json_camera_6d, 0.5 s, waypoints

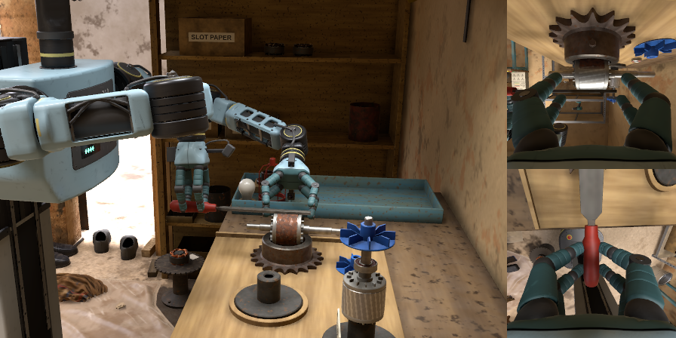R -127 75 1204, 3 100 5, -10 6 -99, 15, tips 19 -16 130, 19 16 130, -19 17 130, -19 -17 130. L 76 82 1229, -10 67 -73, 99 4 -10, 81, tips 19 48 131, 19 -49 131, -19 -48 132, -19 48 131. Camera 1346, 0 -96 -29
{"right": {"position": [-0.127, 0.075, 1.204], "rotation": [0.995, -0.021, -0.099, -0.098, 0.057, -0.994], "gripper": 0.015, "thumb": [0.019, -0.016, 0.130], "index": [0.019, 0.016, 0.130], "middle": [-0.019, 0.017, 0.130], "ring": [-0.019, -0.017, 0.130]}, "left": {"position": [0.076, 0.082, 1.229], "rotation": [0.039, 0.740, 0.671, 0.994, 0.040, -0.102], "gripper": 0.081, "thumb": [0.019, 0.048, 0.131], "index": [0.019, -0.049, 0.131], "middle": [-0.019, -0.048, 0.132], "ring": [-0.019, 0.048, 0.131]}}

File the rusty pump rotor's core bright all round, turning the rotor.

{"right": {"position": [-0.051, 0.087, 1.180], "rotation": [0.993, -0.006, -0.122, -0.104, 0.477, -0.873], "gripper": 0.001, "thumb": [0.019, 0.015, 0.113], "index": [0.018, -0.030, 0.092], "middle": [-0.019, -0.031, 0.087], "ring": [-0.020, 0.031, 0.085]}, "left": {"position": [0.076, 0.076, 1.221], "rotation": [0.051, 0.610, 0.791, 0.994, 0.044, -0.098], "gripper": 0.081, "thumb": [0.019, 0.049, 0.131], "index": [0.019, -0.048, 0.131], "middle": [-0.019, -0.048, 0.131], "ring": [-0.019, 0.048, 0.131]}}
